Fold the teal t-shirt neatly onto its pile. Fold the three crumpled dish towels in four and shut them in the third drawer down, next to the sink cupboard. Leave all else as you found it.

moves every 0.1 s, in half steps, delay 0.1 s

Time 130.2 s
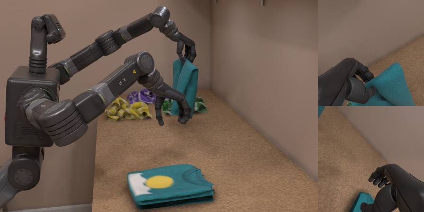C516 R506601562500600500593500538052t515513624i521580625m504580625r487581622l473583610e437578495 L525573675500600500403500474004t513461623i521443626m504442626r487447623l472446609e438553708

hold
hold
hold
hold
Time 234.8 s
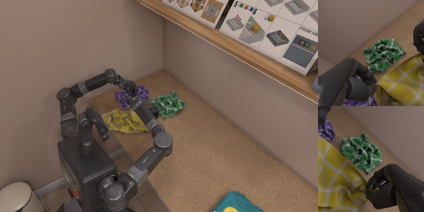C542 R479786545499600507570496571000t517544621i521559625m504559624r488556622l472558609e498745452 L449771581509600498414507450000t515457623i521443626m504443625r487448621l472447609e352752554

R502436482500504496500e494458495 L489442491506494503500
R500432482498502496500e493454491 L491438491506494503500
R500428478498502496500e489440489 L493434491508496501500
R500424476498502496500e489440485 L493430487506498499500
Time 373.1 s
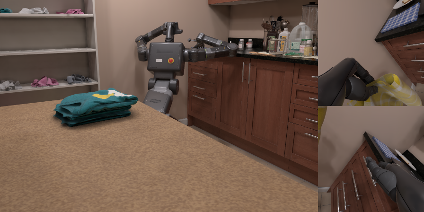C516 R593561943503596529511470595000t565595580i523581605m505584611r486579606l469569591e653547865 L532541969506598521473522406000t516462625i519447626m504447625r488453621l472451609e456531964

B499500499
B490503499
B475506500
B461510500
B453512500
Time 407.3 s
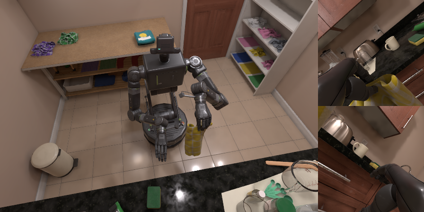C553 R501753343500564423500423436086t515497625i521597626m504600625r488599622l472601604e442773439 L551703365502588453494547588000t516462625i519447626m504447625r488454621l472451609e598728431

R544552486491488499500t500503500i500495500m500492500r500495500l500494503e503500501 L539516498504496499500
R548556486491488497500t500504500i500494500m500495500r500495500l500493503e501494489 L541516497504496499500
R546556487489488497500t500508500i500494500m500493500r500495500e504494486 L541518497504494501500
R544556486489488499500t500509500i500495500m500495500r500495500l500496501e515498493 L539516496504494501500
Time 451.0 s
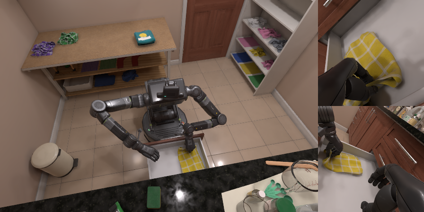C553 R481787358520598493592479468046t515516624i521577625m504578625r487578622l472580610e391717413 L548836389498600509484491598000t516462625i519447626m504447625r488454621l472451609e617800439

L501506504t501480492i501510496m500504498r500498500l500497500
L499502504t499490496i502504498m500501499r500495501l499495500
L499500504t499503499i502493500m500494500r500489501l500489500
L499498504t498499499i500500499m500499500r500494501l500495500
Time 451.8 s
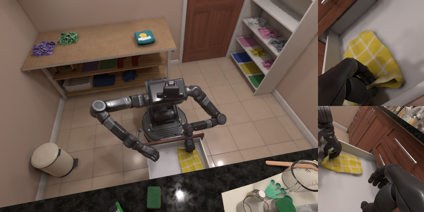C553 R481787358520598493592479468046t515516624i521577625m504578625r487578622l472580610e391717413 L548838390498600509484491598009t515465624i521441625m504441625r488441622l472440609e617801440

L501498504t500508500i500493500m500493500r500492500l500492500
L499498504t500503500i500498500m500497500r500497500l500497500
L499488504502500499500t500505500i500495500m500495500r500495500l500495500
L499478504
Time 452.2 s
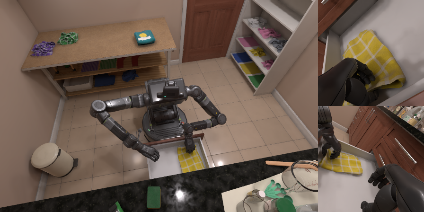C553 R481787358520598493592479468046t515516624i521577625m504578625r487578622l472580610e391717413 L548838390498600509484491598022t515472624i521435625m504435625r488434622l472432609e617801441

L501472504504500501500
L499472504r500499500
L501472502504500501500
L501472502504500501500t500501500i500499500m500499500r500499500l500499500
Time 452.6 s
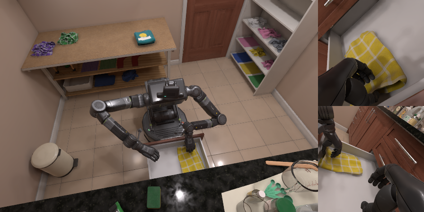C553 R481787358520598493592479468046t515516624i521577625m504578625r487578622l472580610e391717413 L547833391498599511484489598028t515475624i521432625m504432625r488431622l472429609e616800438

L502454499500500500500
L503438497496500499500m500499500r500499500e499476473
L504432492496500499500e500472468
L504434488496502499500t500502500i500498500m500498500r500498500l500498500e506460466
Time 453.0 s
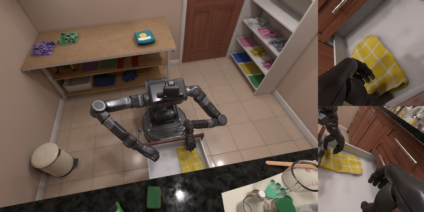C553 R481787358520598493592479468046t515516624i521577625m504578625r487578622l472580610e391717413 L548824391498599511484488598029t515475624i521431625m504431625r488430622l472428609e616797434

L506436487493504498500e516442467
L510436484491504499500t501504500i500496500m500497500r500497500l500496500e522430472
L512438479492506501500e522440482
L515438476494508500500t500503500i500497500m500497500r500497500l500497500
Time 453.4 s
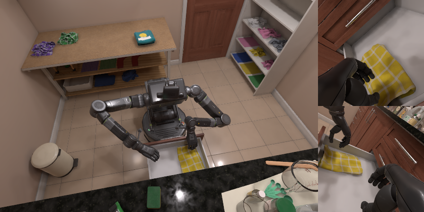C553 R481787358520598493592479468046t515516624i521577625m504578625r487578622l472580610e391717413 L549810387499600506486494599034t515478624i521429625m504429625r488428622l472426609e619785427

L518440471491508499500t500503500m500497500l500498500
L518446471491508499500r500498500
L511466482
L504486494
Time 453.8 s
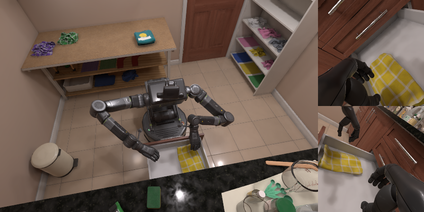C553 R481787358520598493592479468046t515516624i521577625m504578625r487578622l472580610e391717413 L553798381500600501492499600041t515481624i521426625m504425625r488425622l472423609e622777426

hold
hold
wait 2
L501500502
hold
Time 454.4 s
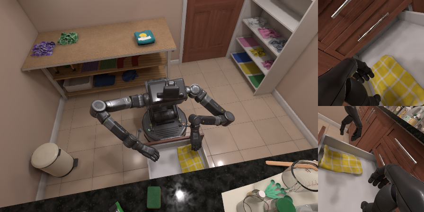C553 R481787358520598493592479468046t515516624i521577625m504578625r487578622l472580610e391717413 L553796380500600500492500600041t515482624i521426625m504425625r488424622l472423609e622776426

hold
hold
R501492502e504492499 L501494502
R499478504498500501500e511470501 L501480502498500501500e494496508
R499462504e516446503 L501464502e487488517
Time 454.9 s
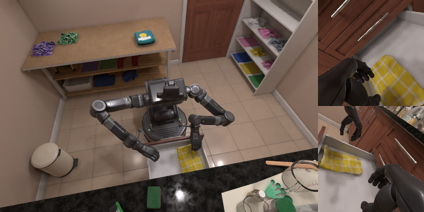C553 R481786358520598493592479468046t515516624i521577625m504578625r487578622l472580610e392716413 L553796380500600500492500600041t515482624i521426625m504425625r488424622l472423609e622776426

R499450504497500499500e518432504 L499452504497500499500e485474526
R501448504e520428502 L499448504497500499500e485464526
R501444502498500501500e520430504 L499444503e485462524
R501450502e518438503 L500450500e487462523
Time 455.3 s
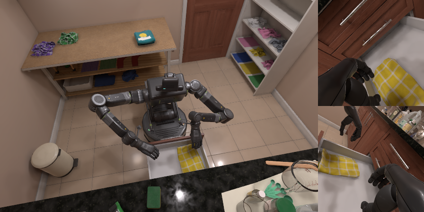C553 R480776359520598492592478468046t515516624i521577625m504578625r487578622l472580610e395702415 L553786380501600498492502600041t515482624i521426625m504425625r488424622l472423609e619770430

R500456500e515444501 L500456500e489460525
R501458502e513448500 L501458502e490460527
R501458502e513450500 L501458502e490460527
R501458502e513452500 L501458502e491458524
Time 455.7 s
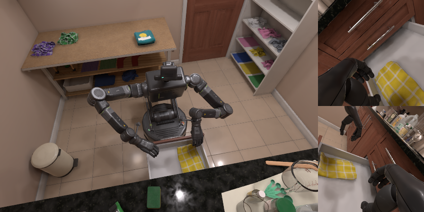C553 R480766359520598492592478468046t515516624i521577625m504578625r487578622l472580610e398689416 L553776380501600498492502600041t515482624i521426625m504425625r488424622l472423609e616761435

R501458502e513454500 L503460501e490460522
R501460502e513454500 L503460501e490462522
R501460502e513454502 L501460502e488464521
R501460502e515454499 L501460502e487464519
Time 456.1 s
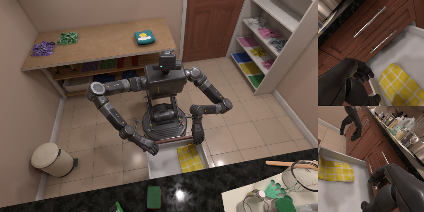C553 R480757359520598492592478468046t515516624i521577625m504578625r487578622l472580610e400678417 L553767380501600498492502600041t515482624i521426625m504425625r488424622l472423609e614752440

R500462500502500499500e515456499 L500462500500500500500e487466519
R500464500e515458499 L500466500e485468518
R500468500e516458499 L500468500503500501500e484472520
R500474500e515462495 L501476502e484474522
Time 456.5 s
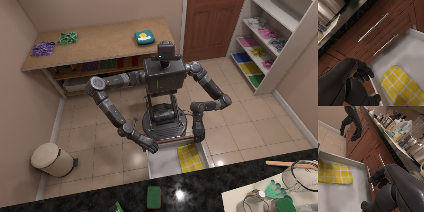C553 R480749359520598493592478468046t515516624i521577625m504578625r487578622l472580610e403668417 L553759380501600499493501600041t515482624i521426625m504425625r488424622l472423609e611745444

R503488501501500502500e515476495 L501488502e485492518
Re511492494 L501498502e490508508
R500500500
hold
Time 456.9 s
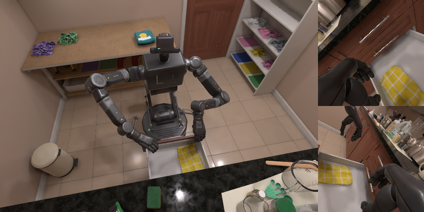C553 R481747359520598493593479468046t515516624i521577625m504578625r487578622l472580610e406663417 L553757380500600500492500600041t515482624i521426625m504425625r488424622l472423609e608743448

L501494502
hold
R499486504500504500500 L504486505
R498470507499508498500 L508464506496498499500
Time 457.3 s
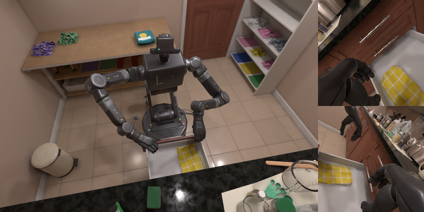C553 R480747358520598493592479468046t515516624i521577625m504578625r487578622l472580610e406663417 L553757380500600500492500600041t515482624i521426625m504425625r488424622l472423609e608743447

R497452509499512498500 L515442508493496498500
R493440511499518498500 L520430508491496499500
R494430513499520498500t500501500i500499500m500499500r500499500l500499500 L522422510491494499500
R492424513499522498500 L525414511489494499500
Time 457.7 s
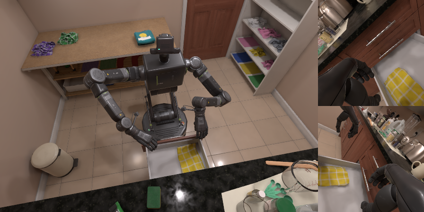C553 R479738360520598491589478460046t515516624i521577625m504578625r487578622l472580610e405656422 L556746381501600495490505599041t515482624i521426625m504425625r488424622l472423609e610739446

R492422513498522501500t500502500i500500501 L525408511489494497500e527434487
R492420515498522501500t500506499i500498500m500498499 L525404511489492497500e542406492
R492422515499522498500t500502500i500499500m500499500r500499500l500499500 L525408513489492499500e542402501
R494426513499522498500t500499500e516456554 L523416511491494499500e536412507
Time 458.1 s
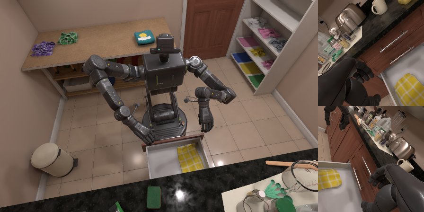C553 R477722362519597487581477446042t515519624i521576625m504576625r487577622l472579610e408643434 L561727382503599487485513598042t515482624i521426625m504425625r488424622l472423609e615725443

R493436511500518500500r500499500e511468547 L520426508491496499500e528420510
R494444508500516500500t500499500e505478540 L519434506491496499500e523430513
R496460508499512498500m500499500e499488528 L513452506496496499500e513456508
R497478505e498494513 L506474504498498501500
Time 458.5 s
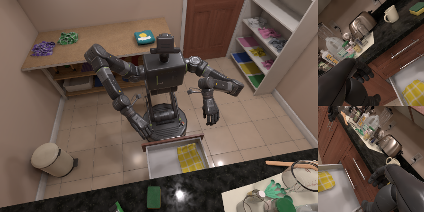C553 R476708364518597484572476435042t515518624i521575625m504576625r487576622l472578610e410635445 L566711384504598480482520596042t515482624i521426625m504425625r488424622l472423609e622708445

R499492503e501498504
Re502500499
hold
B500499498
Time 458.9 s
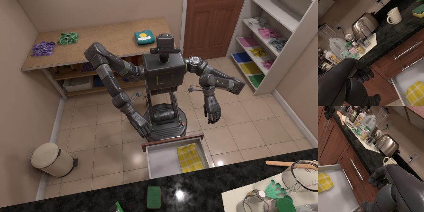C553 R476706364518597483570475433042t515518624i521575625m504575625r487576622l472578610e410634447 L567708384504598480481521596042t515482624i521426625m504425625r488424622l472423609e622705446

R499498504 B501497492
B503493483
B504488473
B505483463
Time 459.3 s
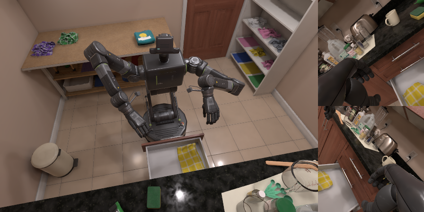C553 R472705365518597482568475431042t515518624i521575625m504575625r487576622l472578610e407634449 L563708382503598479483521596042t515482624i521426625m504425625r488424622l472423609e620705442

R494500500500500500500 B507480454
B508477447
B508474440
B509471433
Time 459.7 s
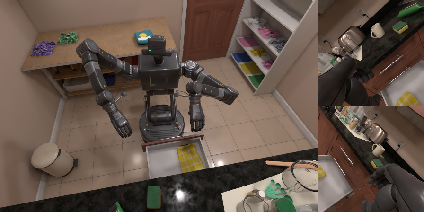C553 R445706365515597481559475423042t515518624i521575625m504575625r487576622l472578610e394634457 L538708370501598479496521598042t515482624i521426625m504425625r488424622l472423609e603705422

B509469429
B510467424
B510466422
B510464420
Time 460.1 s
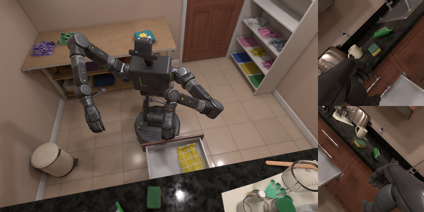C553 R411706372511597478543475413042t515518624i521575625m504575625r487576622l472578610e374634475 L503708360497598480514521597042t515482624i521426625m504425625r488424622l472423609e571705396

B510465421
B510465420
B510466423
R503496503 B510468427
